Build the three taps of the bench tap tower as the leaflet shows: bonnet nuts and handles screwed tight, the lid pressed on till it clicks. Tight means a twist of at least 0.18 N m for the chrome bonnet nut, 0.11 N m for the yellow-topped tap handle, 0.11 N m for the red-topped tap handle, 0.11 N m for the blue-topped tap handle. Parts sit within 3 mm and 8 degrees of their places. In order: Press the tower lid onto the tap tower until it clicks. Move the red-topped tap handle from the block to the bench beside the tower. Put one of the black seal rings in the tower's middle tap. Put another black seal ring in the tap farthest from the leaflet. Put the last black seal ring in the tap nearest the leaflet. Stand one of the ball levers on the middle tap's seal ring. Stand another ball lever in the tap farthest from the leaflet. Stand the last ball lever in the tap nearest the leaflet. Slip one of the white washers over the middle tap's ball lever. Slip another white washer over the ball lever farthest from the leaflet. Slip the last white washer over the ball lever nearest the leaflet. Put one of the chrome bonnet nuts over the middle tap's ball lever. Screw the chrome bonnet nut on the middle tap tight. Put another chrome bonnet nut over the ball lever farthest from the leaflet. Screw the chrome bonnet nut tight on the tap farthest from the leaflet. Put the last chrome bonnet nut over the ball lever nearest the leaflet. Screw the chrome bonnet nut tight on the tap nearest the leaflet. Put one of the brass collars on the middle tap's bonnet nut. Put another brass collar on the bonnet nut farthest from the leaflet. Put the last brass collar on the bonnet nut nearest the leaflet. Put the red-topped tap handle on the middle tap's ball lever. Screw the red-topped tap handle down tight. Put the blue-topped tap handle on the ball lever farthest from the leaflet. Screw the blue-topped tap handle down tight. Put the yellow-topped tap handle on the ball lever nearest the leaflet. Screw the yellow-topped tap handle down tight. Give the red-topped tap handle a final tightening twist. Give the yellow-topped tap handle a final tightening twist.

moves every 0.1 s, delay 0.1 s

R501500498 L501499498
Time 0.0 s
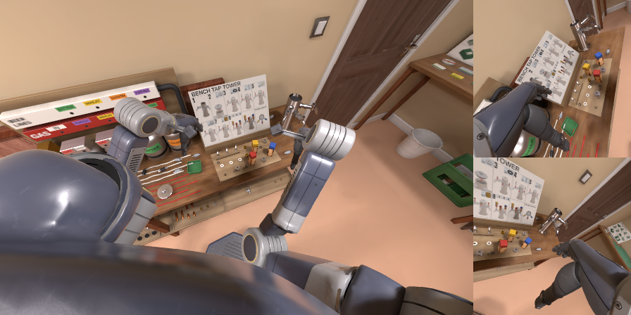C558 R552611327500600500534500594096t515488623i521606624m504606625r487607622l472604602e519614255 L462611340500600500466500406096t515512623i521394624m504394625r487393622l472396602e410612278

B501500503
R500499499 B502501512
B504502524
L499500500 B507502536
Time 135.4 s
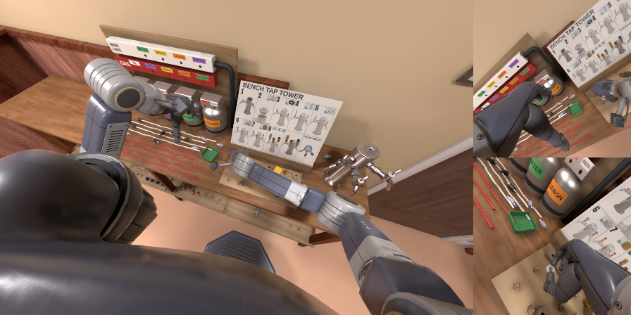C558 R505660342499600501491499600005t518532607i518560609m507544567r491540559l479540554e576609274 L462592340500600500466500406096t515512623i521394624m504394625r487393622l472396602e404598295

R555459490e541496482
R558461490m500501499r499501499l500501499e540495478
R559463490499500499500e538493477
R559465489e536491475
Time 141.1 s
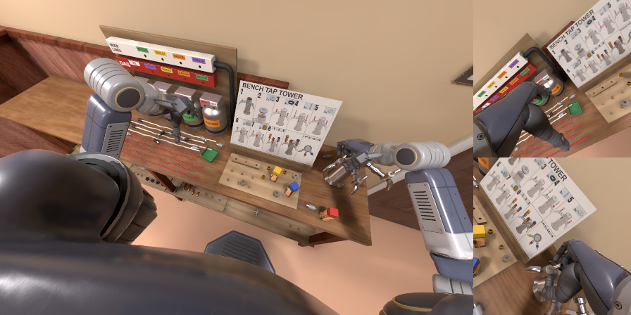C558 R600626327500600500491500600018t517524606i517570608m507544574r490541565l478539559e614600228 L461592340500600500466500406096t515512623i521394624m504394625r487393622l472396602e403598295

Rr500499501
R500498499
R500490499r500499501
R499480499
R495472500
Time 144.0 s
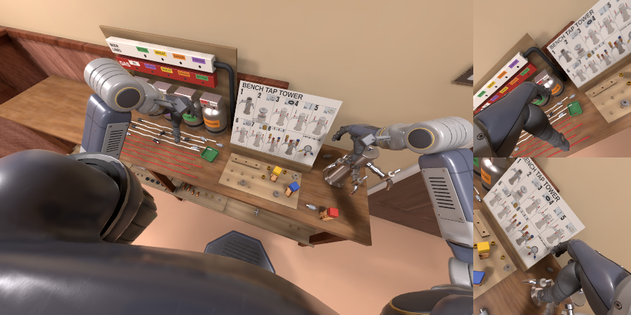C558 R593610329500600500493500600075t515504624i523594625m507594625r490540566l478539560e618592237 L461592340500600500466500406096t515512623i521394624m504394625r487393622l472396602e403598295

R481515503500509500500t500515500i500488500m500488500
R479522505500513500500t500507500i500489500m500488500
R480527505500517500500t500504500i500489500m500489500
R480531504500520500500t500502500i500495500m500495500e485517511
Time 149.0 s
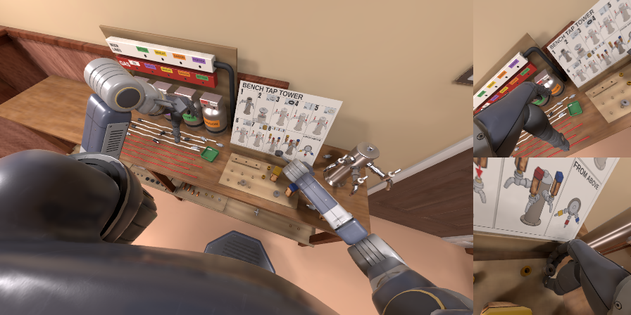C558 R574673334500600500582500558024t516526624i524565625m507565626r490540563l479539556e590617248 L461592340500600500466500406096t515512623i521394624m504394625r487393622l472396602e403598295

R501473499500487500500m499494498r500500497l500500498
R501464499500474500500r500500497l500500498e523491486
R502460498500464500500e532483482
R503460497500458500500t501511498i500495499r500501498l500501498e538476481
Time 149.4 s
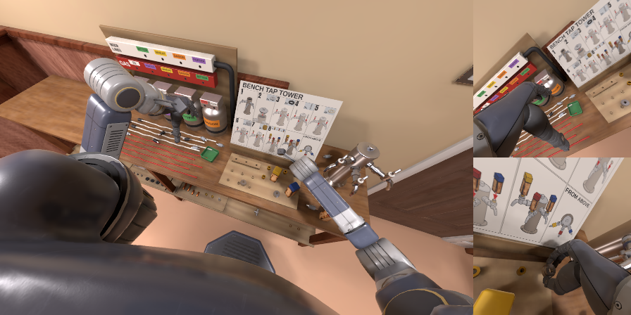C558 R574660334500600500563500578023t515526624i523565625m506565626r490540559l479539553e599613243 L461592340500600500466500406096t515512623i521394624m504394625r487393622l472396602e404598295

R504463497500455500500t501512497m500493497e540468483
R504466497500454501500t501513496i499494498e540461488
R505467497500455501500t501514496i499493498m500492497r499501499l500501499
R506469496500456501500
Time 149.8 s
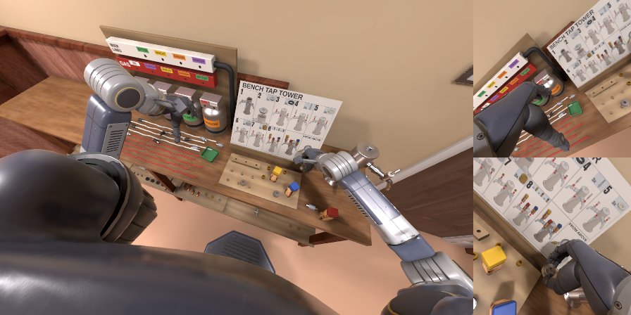C558 R576645333500600500500500600023t515527624i524565625m506564625r490540558l479540552e615597237 L461592340500600500466500406096t515512623i521394624m504394625r487393622l472396602e403598295

R507471496500457501500r500501499l500501499
R507472497500458500500r500502499
R507471497500457501500
R508470495500455501500
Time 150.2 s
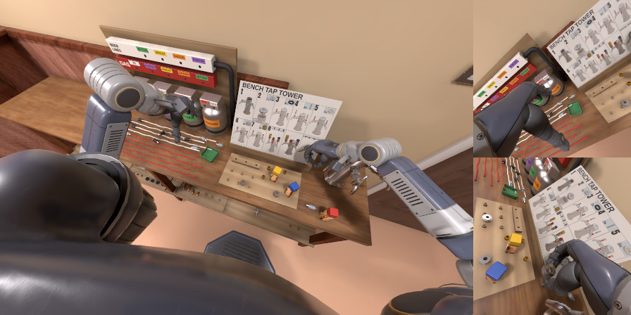C558 R579632331501600500439501579022t515527624i524565625m506564625r490542556l478541551e622583240 L461592340500600500466500406096t515512623i521394624m504394625r487393622l472396602e403598295

R510470494500454501500
R511471493499454501500
R514471491499454500500
R517470489499454500500e493473536
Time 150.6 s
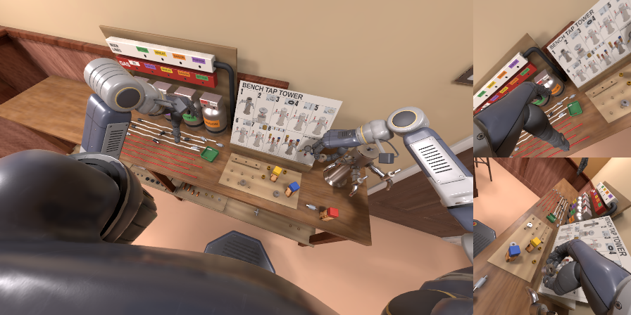C558 R584620328500600501402500521022t515527624i524565625m506564625r490543556l478541551e621576253 L461592340500600500466500406096t515512623i521394624m504394625r487393622l472396602e403598295

R522471486499454500500e493469531
R528472483499455500500e494463525
R537478478499466500500e501458509
R545485473499480500500e507460493
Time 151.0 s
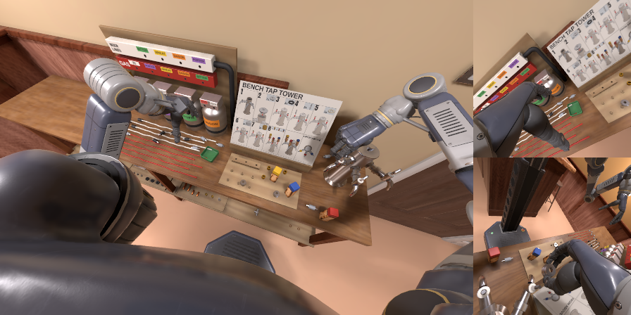C558 R595607322500600501410500456022t515527624i524565625m506564625r490543556l478541551e621560261 L461592340500600500466500406096t515512623i521394624m504394625r487393622l472396602e403598295

R547496472499491500500e508470485
R543508474e507479485 Le500499499
R531515480e504490491
R517513490
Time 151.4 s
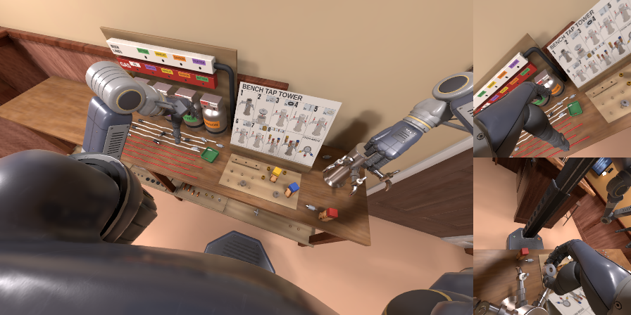C558 R614609311499600500416500445022t515527624i524565625m506564625r490543556l478541551e624551255 L461593340500600500466500406096t515512623i521394624m504394625r487393622l472396602e403598295

R506508497
hold
R499500498500500499500
hold
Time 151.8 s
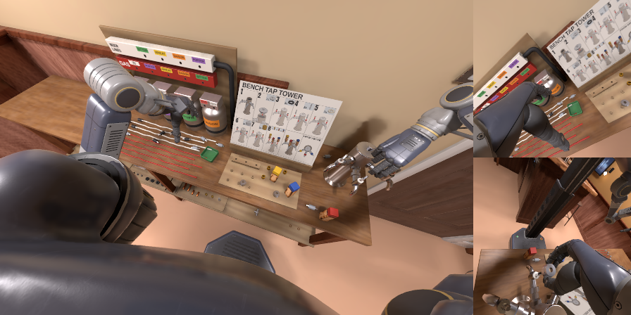C558 R617612309499600500416500445022t515527624i524565625m506564625r490543556l478541551e624551254 L461592340500600500466500406096t515512623i521394624m504394625r487393622l472396602e403597295

hold
R499503500
R498509500
R497512500
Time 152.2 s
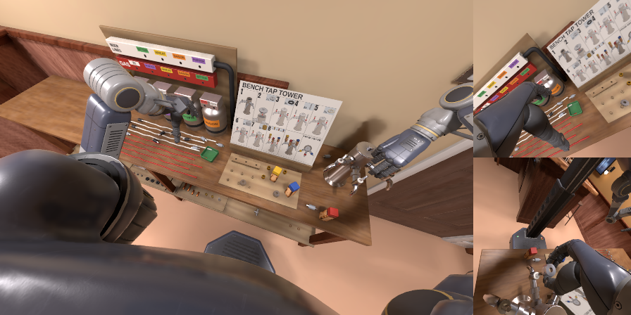C558 R616613310500600500416500445022t515527624i524565625m506564625r490543556l478541551e624553254 L461592340500600500466500406096t515512623i521394624m504394625r487393622l472396602e403597295

R497511499
R498508499
R499506499
R499507499
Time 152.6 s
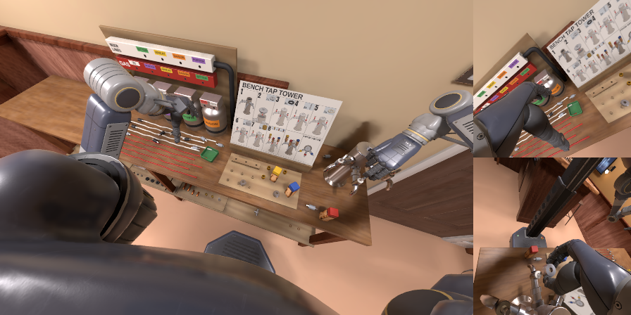C558 R616617310500600500416500445022t515527624i524565625m506564625r490543556l478541551e624555254 L461592340500600500466500406096t515512623i521394624m504394625r487393622l472396602e403597295

R499511499
R499513499
R499513499t502514497i498493498m500493498e499505505
R500512499e498503504 Le501500501
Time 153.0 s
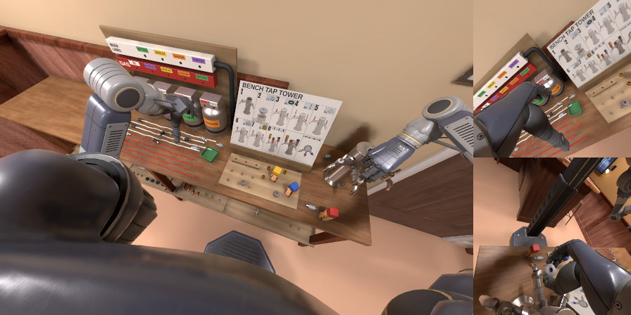C558 R615622310500600500416500445022t515527624i524565625m506564625r490543556l478541551e624557255 L461592340500600500466500406096t515512623i521394624m504394625r487393622l472396602e403597296

R500510499
R499509499t502513496
R499508498t501510498i499495499m500495498
R500504499
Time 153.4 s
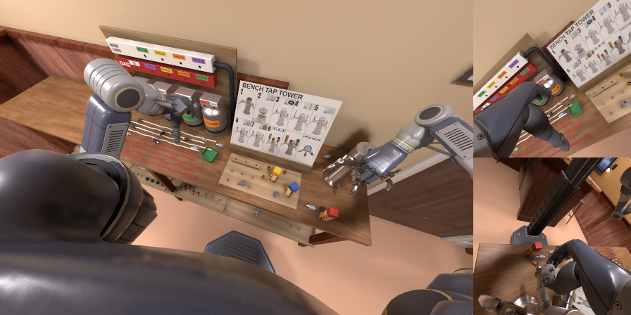C558 R615628310500600500416500445023t516527624i523565625m506564626r490543556l478541551e623560255 L461592340500600500466500406096t515512623i521394624m504394625r487393622l472396602e403598295

R500503499
hold
R499500499
hold
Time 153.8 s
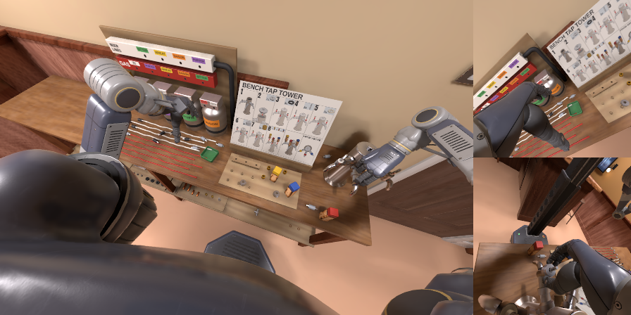C558 R616629310500600500416500445023t516526625i523565625m506564626r490543556l478541551e623560255 L461592340500600500466500406096t515512623i521394624m504394625r487393622l472396602e403598295

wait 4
R499499499
hold
hold
R499502499
R499504499
R499504499
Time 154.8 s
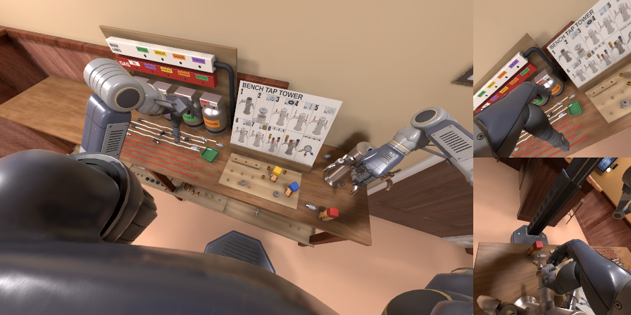C558 R615630310500600500416500445023t516526625i523565625m506564626r490543556l478541551e623561256 L461592340500600500466500406096t515512623i521394624m504394625r487393622l472396602e403598295

R499503499500501500500
R499502499500509500500t500512497m501496499
R499501499500516500500t500513496i499494498
R499501499500518500500t500515496m500495498e505501488
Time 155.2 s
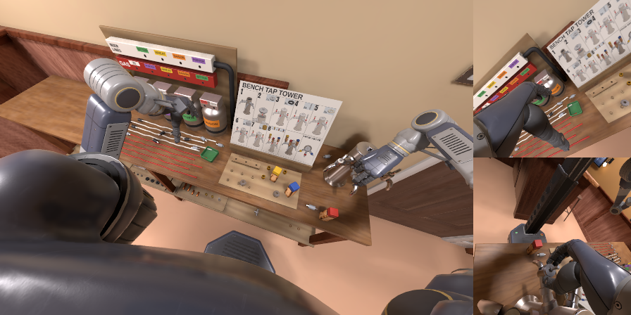C558 R615630310500600500410500456023t515526624i523564625m507564626r490543556l478541551e624562253 L461592340500600500466500406096t515512623i521394624m504394625r487393622l472396602e403598295

R499501500500516500500i499494498
R499501500500510500500t502515496
hold
hold
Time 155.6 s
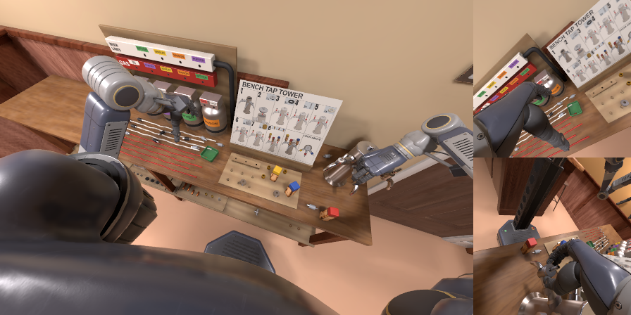C558 R615630310500600500404500470022t514526624i523564625m506564625r490543556l478541551e625561250 L461591340500600500466500406096t515512623i521394624m504394625r487393622l472396602e403597296

R499499499
hold
hold
R499500499
R499499499
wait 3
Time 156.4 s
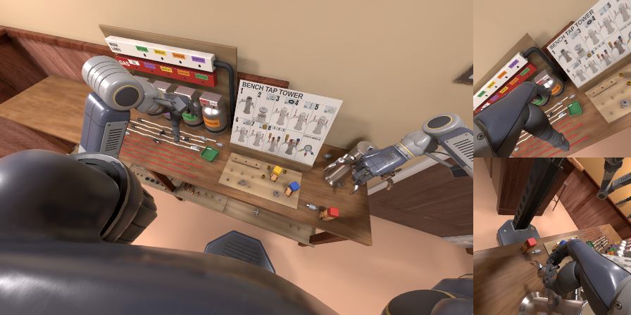C558 R615630310500600500404500470023t514526624i523565625m506564625r490543556l478541551e625561250 L461591340500600500466500406096t515512623i521394624m504394625r487393622l472396602e403597296

Rt502514496
Rt501507498i500497499m500498499
Rt500499500i500501500m500501500
Rt500498500i500502500m500502500
Rt500498500i500503500m500503500
Rt500497500i500504500m500504500
Rt500493500i500508500m500509500r500499502l500499501
Rm500508500r500497504l500499503
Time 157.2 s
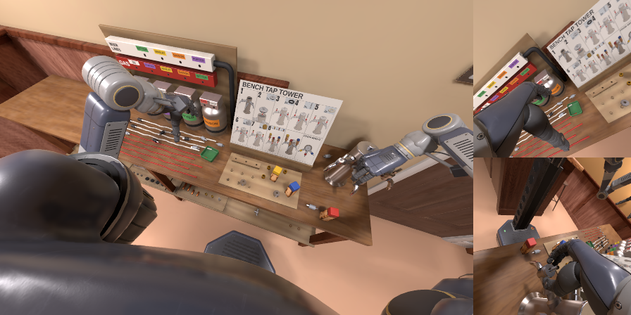C558 R615630310500600500404500470031t514522624i523569625m506568625r490543556l478541551e625561250 L461591340500600500466500406096t515512623i521394624m504394625r487393622l472396602e403597296

Rt501497500r500498506l501498506
Ri500502500r500499504
Rl500500503
R496500497r500500502l500500503
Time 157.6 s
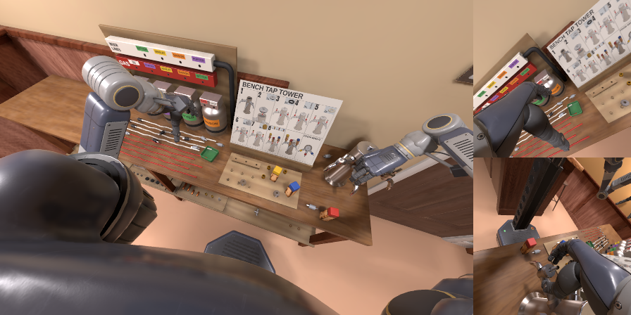C558 R615630310500600500404500470042t515518624i523575625m507575625r490540562l479539556e625561250 L461591340500600500466500406096t515512623i521394624m504394625r487393622l472396602e403597296

R491500495r500500502l500500502
R490500491r500500502
R492500487t500501500r500500502l500500501
R491500487r500500502
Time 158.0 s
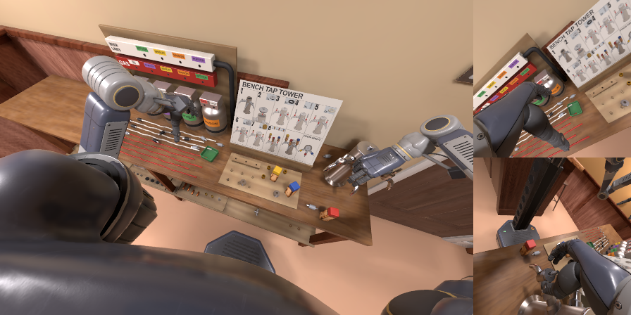C558 R613630307501600500404501471047t514513624i523575625m507575625r490540564l478539559e626561245 L461591340500600500466500406096t515512623i521394624m504394625r487393622l472396602e403597295

R487499490500500501500t502508500
R483499492t501511500
R480499491t498513499e502497493
R480499497t496513499
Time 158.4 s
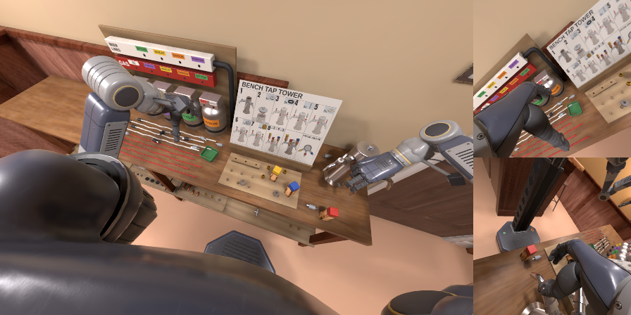C558 R608630303500600500404500471046t519514625i523575625m507575625r490540566l478539559e627561241 L461591340500600500466500406096t515512623i521394624m504394625r487393622l472396602e402597296

R483499507t497506499
R489500514t499498500
R498500518t500495500
R508500513
